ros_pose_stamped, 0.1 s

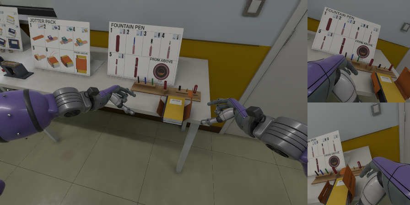R 497 -91 132, 19 74 -65, 97 -24 0, 55, tips 15 -1 124, 15 94 125, 6 44 74, -10 40 66. L 493 194 114, 21 -74 -64, -96 -27 0, 55, tips 15 1 125, 15 -94 125, 6 -44 75, -10 -40 67. Base. Head 14 46. Camera 140 19 511, 68 17 -72, 24 -97 0
right_pose: {position: {x: 0.4966, y: -0.0907, z: 0.1325}, orientation: {x: -0.715, y: -0.558, z: -0.332, w: 0.258}}
right_gripper: {position: 0.0547}
right_thumb: {thumb_x: 0.0154, thumb_y: -0.0006, thumb_z: 0.1241}
right_index: {index_x: 0.0148, index_y: 0.0943, index_z: 0.1251}
right_middle: {middle_x: 0.0062, middle_y: 0.0437, middle_z: 0.0743}
right_ring: {ring_x: -0.0101, ring_y: 0.0405, ring_z: 0.0661}
left_pose: {position: {x: 0.4931, y: 0.1940, z: 0.1136}, orientation: {x: 0.721, y: -0.549, z: 0.337, w: 0.255}}
left_gripper: {position: 0.0547}
left_thumb: {thumb_x: 0.0152, thumb_y: 0.0008, thumb_z: 0.1246}
left_index: {index_x: 0.0148, index_y: -0.0942, index_z: 0.1253}
left_middle: {middle_x: 0.0063, middle_y: -0.0436, middle_z: 0.0746}
left_ring: {ring_x: -0.0098, ring_y: -0.0402, ring_z: 0.0666}
base: {forward: 0.0000, left: 0.0000, turn_left: 0.000}
head: {pan: 0.241, tilt: 0.799}

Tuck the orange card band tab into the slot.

right_pose: {position: {x: 0.4968, y: -0.0905, z: 0.1321}, orientation: {x: -0.715, y: -0.558, z: -0.332, w: 0.259}}
right_gripper: {position: 0.0549}
right_thumb: {thumb_x: 0.0154, thumb_y: -0.0008, thumb_z: 0.1240}
right_index: {index_x: 0.0149, index_y: 0.0944, index_z: 0.1251}
right_middle: {middle_x: 0.0062, middle_y: 0.0437, middle_z: 0.0747}
right_ring: {ring_x: -0.0100, ring_y: 0.0405, ring_z: 0.0665}
left_pose: {position: {x: 0.5058, y: 0.1747, z: 0.0869}, orientation: {x: 0.703, y: -0.572, z: 0.328, w: 0.266}}
left_gripper: {position: 0.0548}
left_thumb: {thumb_x: 0.0152, thumb_y: 0.0008, thumb_z: 0.1242}
left_index: {index_x: 0.0154, index_y: -0.0940, index_z: 0.1254}
left_middle: {middle_x: 0.0063, middle_y: -0.0436, middle_z: 0.0747}
left_ring: {ring_x: -0.0098, ring_y: -0.0404, ring_z: 0.0662}
